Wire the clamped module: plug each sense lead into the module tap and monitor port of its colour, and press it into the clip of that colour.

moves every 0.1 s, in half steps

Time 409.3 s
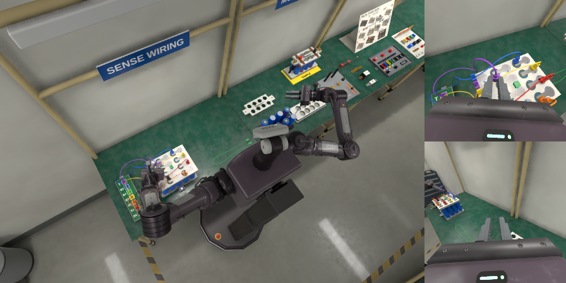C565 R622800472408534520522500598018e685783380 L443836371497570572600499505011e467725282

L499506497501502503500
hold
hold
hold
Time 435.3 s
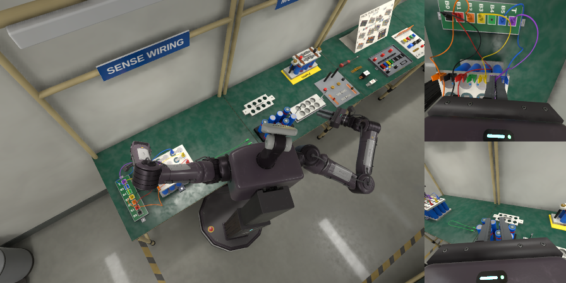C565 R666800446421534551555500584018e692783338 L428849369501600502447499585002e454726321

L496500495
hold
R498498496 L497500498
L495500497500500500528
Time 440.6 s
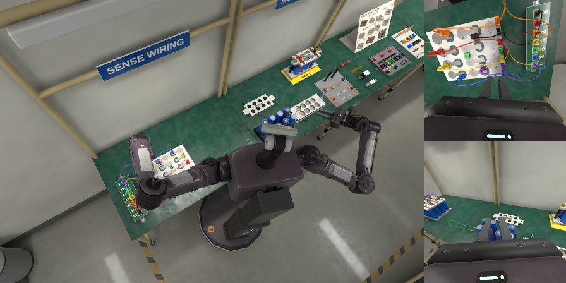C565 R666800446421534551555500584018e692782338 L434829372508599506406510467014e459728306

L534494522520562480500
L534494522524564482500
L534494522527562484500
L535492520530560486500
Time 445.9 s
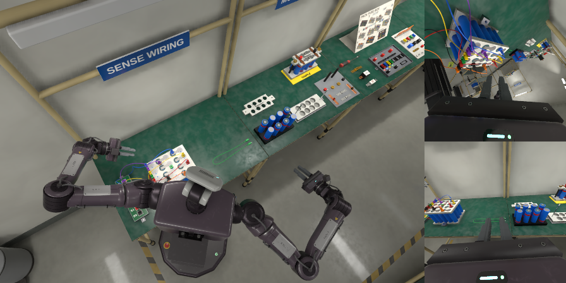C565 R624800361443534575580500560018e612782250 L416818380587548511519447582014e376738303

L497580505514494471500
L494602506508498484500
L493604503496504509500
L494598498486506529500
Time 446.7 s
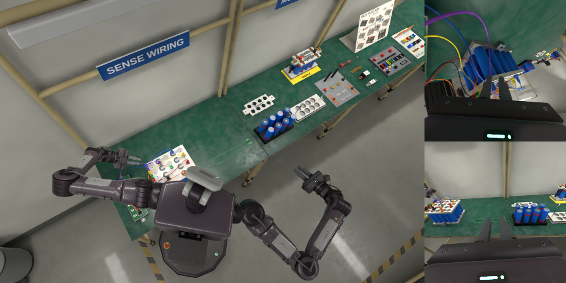C565 R624800361443534575580500560018e612782250 L416855381583555506526452584014e371756321

L507522500
hold
L501500498501500503500
hold
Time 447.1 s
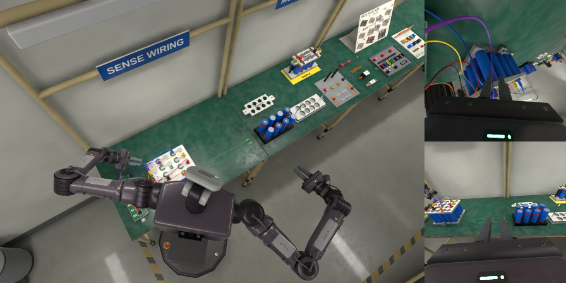C565 R624799361443534575580500560018e612782250 L417858381583556506526453584014e371758322

L499498497500500500500
hold
L501500498498500499500
L504506498492502495500
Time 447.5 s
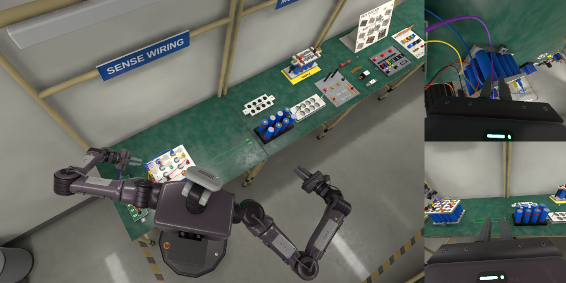C565 R624800361443534575580500560018e612782250 L417858381583556506526453584014e371758322

L507514497485502490500
L507522500482504488500
L508522498480504487500
L515518495485502490500
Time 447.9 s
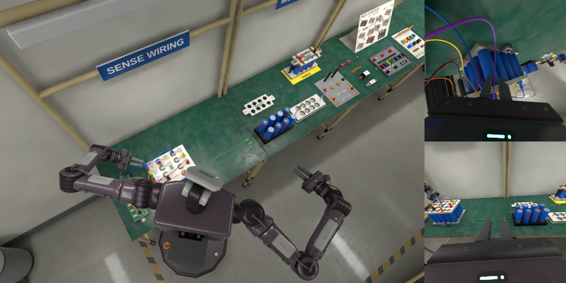C565 R624800361443534575580500560018e612782250 L419862381587549496525462589014e371768328

L519516496492502495500
L524512496
L524510496
L514506497
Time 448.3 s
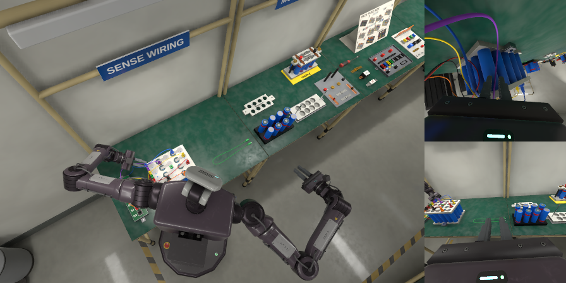C565 R624799361443534575580500560018e612782250 L423866381588546494525465590014e371772330

hold
hold
L499498497500500500497
hold
hold
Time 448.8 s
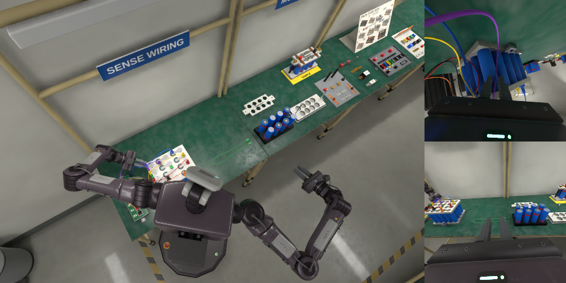C565 R624800361443534575580500560018e612782250 L424866381588546494525465591011e371772330

L500500500500500500497
hold
L501500498501500498497
L499498497
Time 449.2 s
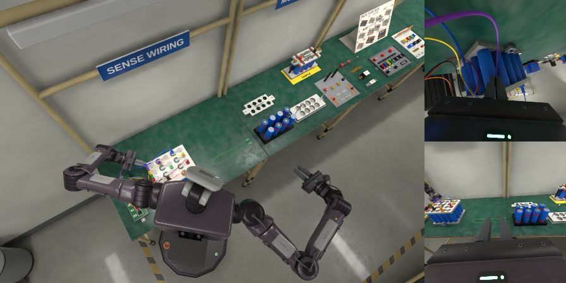C565 R624800361443534575580500560018e612782250 L424866381589546494524465590002e371772330

hold
hold
hold
L479490499501500503500
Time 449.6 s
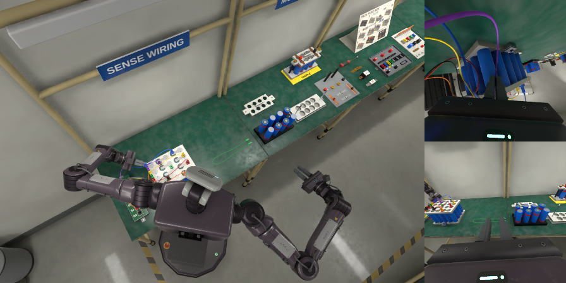C565 R624800361443534575580500560018e612782250 L424866381589546494524465590002e371772330

L460478500498498506500
L457468496492492509500
L466464490484484514500
L475460479475476520500
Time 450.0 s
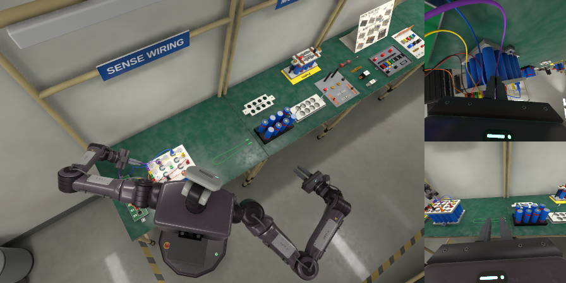C565 R624799361443534575580500560018e612782250 L416860380585552496521472594002e371764326

L481458471471472526500
L489462462471468526500e506428439
L495468452472466525500
L503476447473464523500
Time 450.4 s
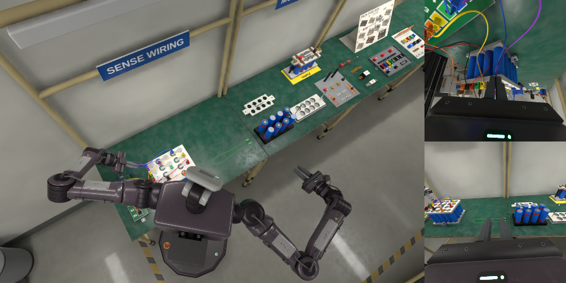C565 R624800361443534575580500560018e612782250 L413851371572569503497499600002e372748313

L509484446476462523500
L513490451478466519500
L514494457482470517500
L510498466487478513500
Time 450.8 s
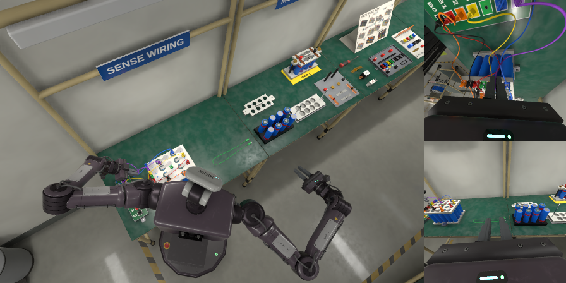C565 R624800361443534575580500560018e612782250 L416849362561579508474510596002e377738301

L507498478492484509500
L503498488495492504500
hold
hold
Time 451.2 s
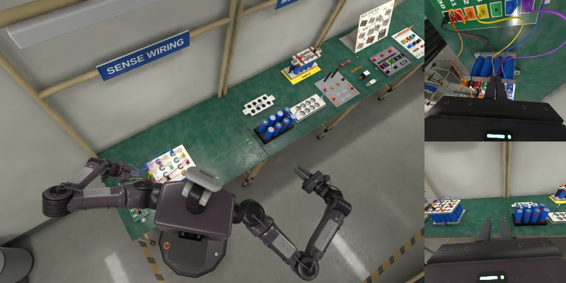C565 R624800361443534575580500560018e612782250 L417849359557582509466513593002e378736298

hold
L493512503
L488526507
L490532508
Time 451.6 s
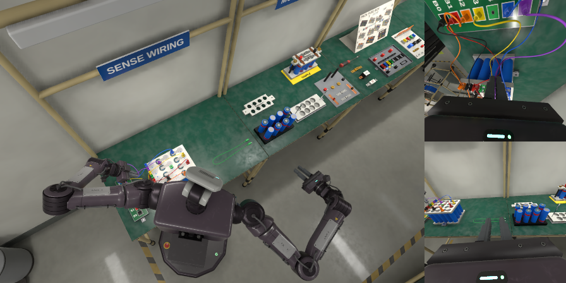C565 R624800361443534575580500560018e612782250 L416852360557581509466513593002e377738301

L494532506
L497532505
L502532504
L508532503
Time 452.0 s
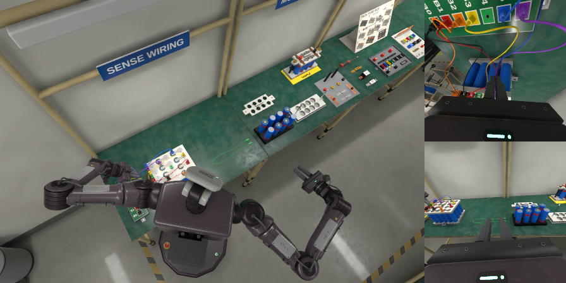C565 R624800361443534575580500560018e612782250 L416860361557581509467513593002e374742305

L514530504
L516530505
L517528504
L518524505
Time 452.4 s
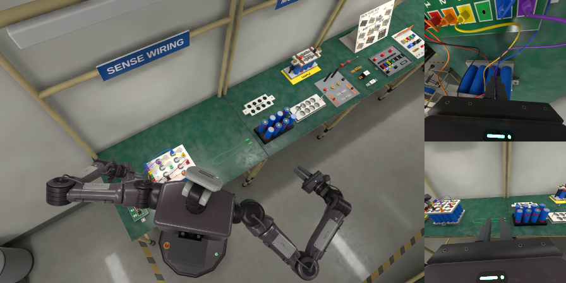C565 R624800361443534575580500560018e612782250 L419866363557581509467513593002e372747310

L517520504
L512512500
L503504499
hold
hold
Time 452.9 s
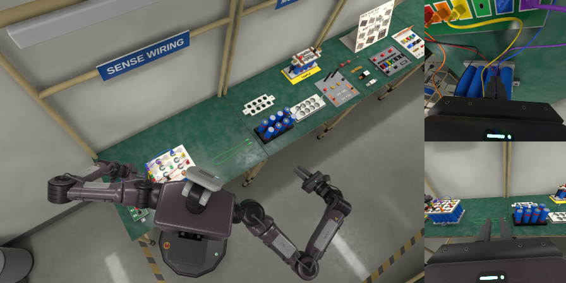C565 R624800361443534575580500560018e612782250 L421869363557581509466513593002e371750312

L501502498
L503506499
L506510499
L504508498
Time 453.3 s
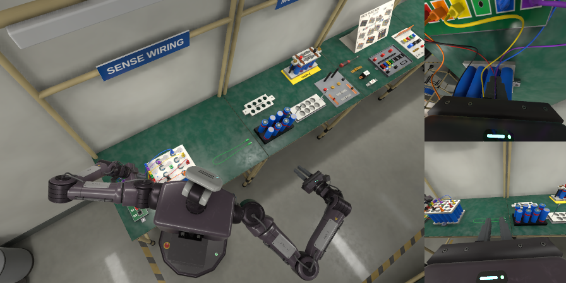C565 R624800361443534575580500560018e612782250 L423870364557581509467513593002e371751313

L501504498
hold
hold
L495502504
L492502509
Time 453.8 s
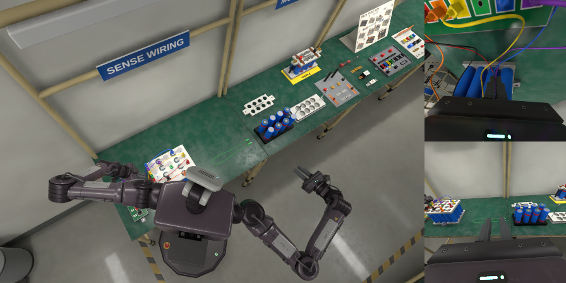C565 R624800361443534575580500560018e612782250 L422871364557581509466513593002e371752314

L491504511
L492504509500500500513
L494502506
hold
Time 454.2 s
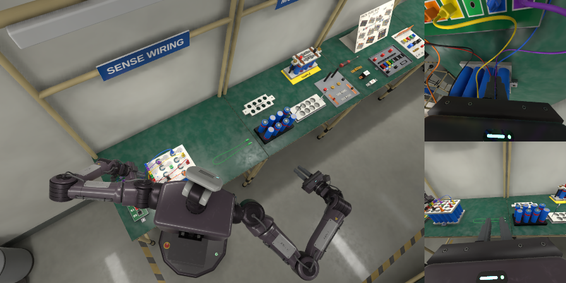C565 R624800361443534575580500560018e612782250 L421871366558581509467513593002e371753315

hold
hold
hold
hold
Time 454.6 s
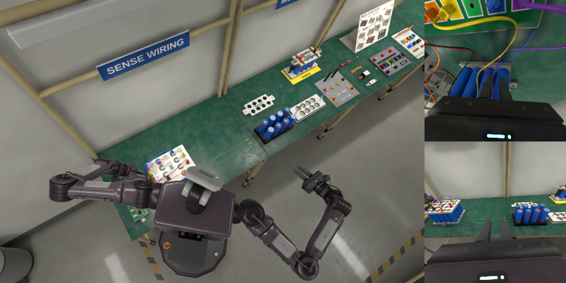C565 R624800361443534575580500560018e612782250 L421871366557581509466513593015e371753315

hold
L498494499
L494470498
L488440497
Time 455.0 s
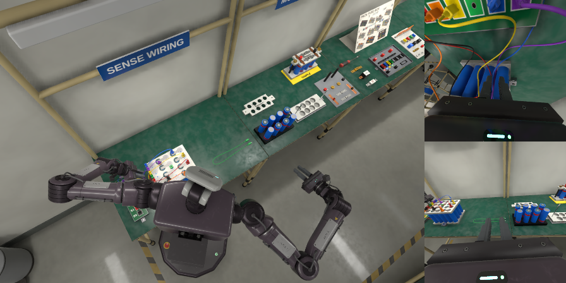C565 R624800361443534575580500560018e612782250 L420867366557582509466513593015e371751313

L484406495503502499503e519446441
L482386495507504500500e528438427
L491394499520514499500e532444432
L505418503534528498500
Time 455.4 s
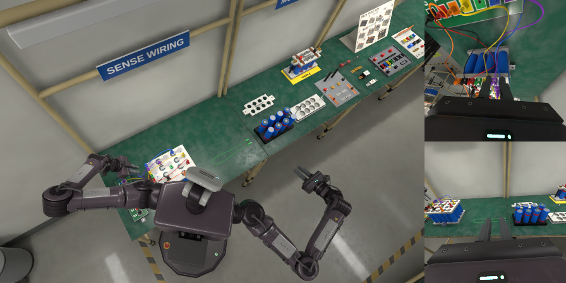C565 R624800361443534575580500560018e612782250 L417845366558580513474503596018e377739299

L519454508545538500500
L528482508549544501500
L531496508546548510500
L526500507540550526500
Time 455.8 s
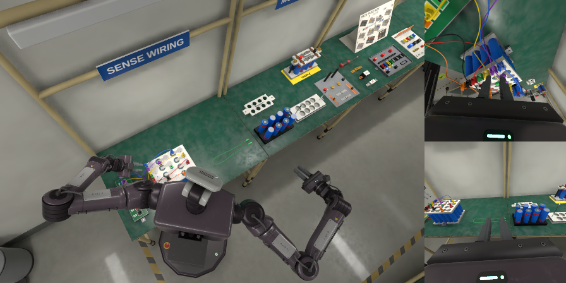C565 R624799361443534575580500560018e612782250 L423841368559578520508469595018e380735295

L524500506532550535500
L522500502523550541500
L519502500513550546500
L516504498501548550500
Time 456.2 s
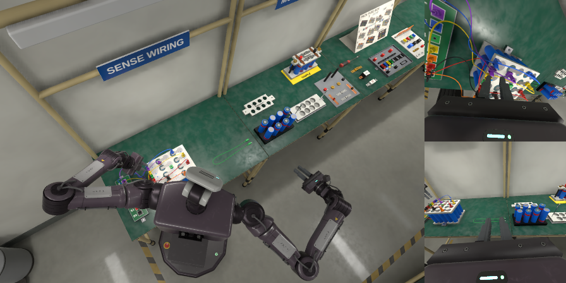C565 R624800361443534575580500560018e612782250 L428841369538592513554467578018e379733301

L510504499495542549500e470542576
L506502499493536543500
L503500499492532538500
L503498499494526532500e478588586
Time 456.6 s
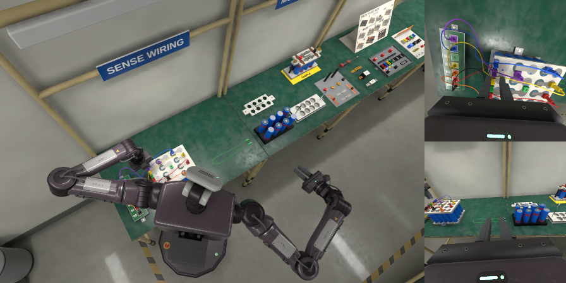C565 R624800361443534575580500560018e612783250 L430842369509600502579491560018e373745318

L503500499498518522500
L501502498499510513500
L498502499498504506500
Le501518510
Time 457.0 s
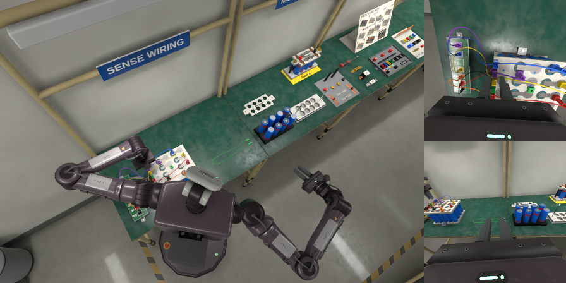C565 R624800361443534575580500560018e612783250 L430842369501600500584499555018e371760328

hold
hold
L497516498500500500500
L494532498
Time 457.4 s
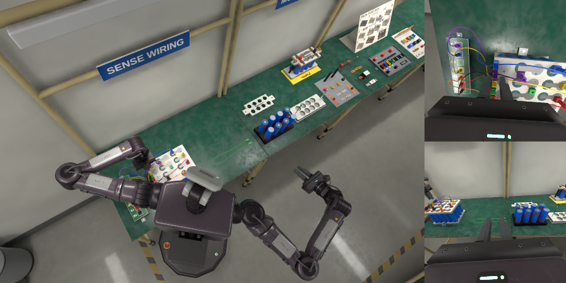C565 R624800361443534575580500560018e612782250 L430843369500600500584500555018e371760328

L495538497
L497536498500498500500
L497532498
L498528499
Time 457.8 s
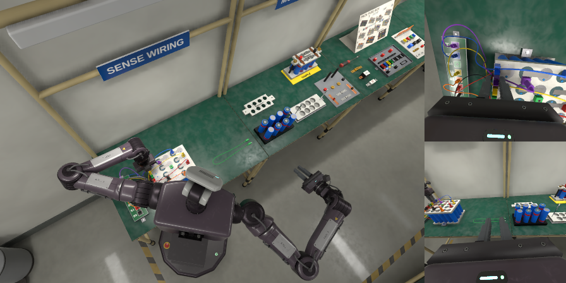C565 R624800361443534575580500560018e612782250 L429852369500600500583500555018e371764329

L498516499
hold
hold
hold
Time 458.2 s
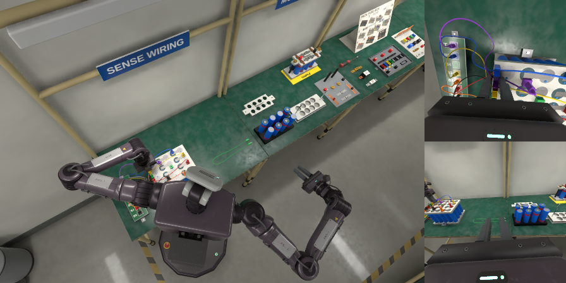C565 R624800361443534575580500560018e612782250 L430853369500600500583500555019e371765330

L494498501
L492492505
L494484506
L497478501
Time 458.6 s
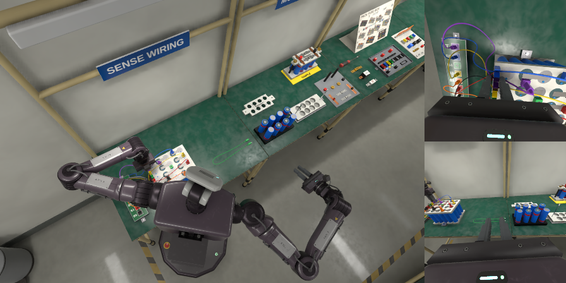C565 R624800361443534575580500560018e612782250 L429851370500600500583500555018e371764329

L499470497
L502464494
L503462492e504476498
L501464491e505470496
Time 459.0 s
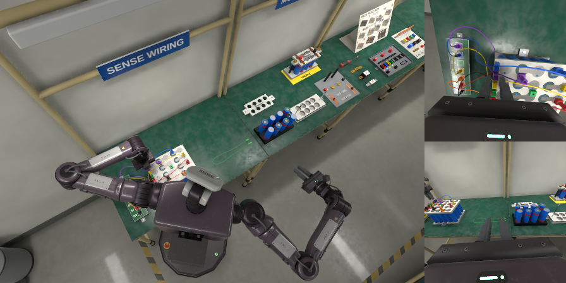C565 R624800361443534575580500560018e612782250 L429844369500600500583500555018e371759328

L499478494e504480498
Le503492499
L498500499500500500500
hold
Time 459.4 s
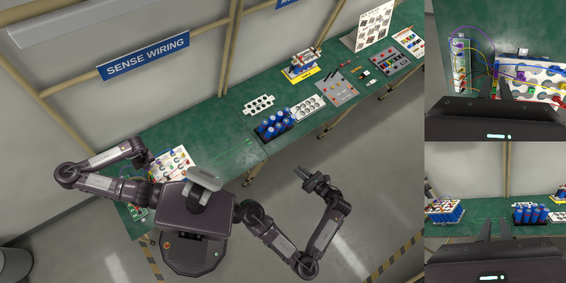C565 R624800361443534575580500560018e612783250 L429842369500600500583500555018e372757328

hold
R487480499498498499503 L496478500501498498500
R475462498496494500500 L494456501499496497500e501476484
R449474498491488496500 L485450505498488492500e502468463
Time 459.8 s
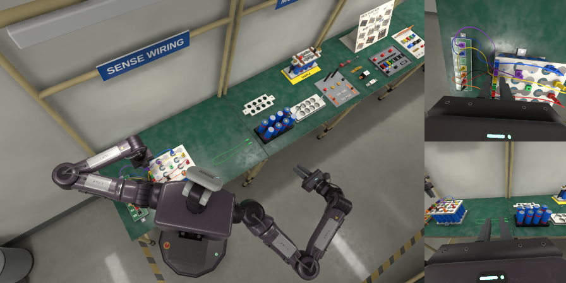C565 R621795361441536573578501563018e612782251 L429836369502600500582499557018e372753326

R407506500483478494500 L472454513499472483500e513424432
R377528502478472493500 L457454522497458475500
R369538501476470494500e524492525 L448450528497450467500
R369540501474468493500e530492538 L443448532497446465500
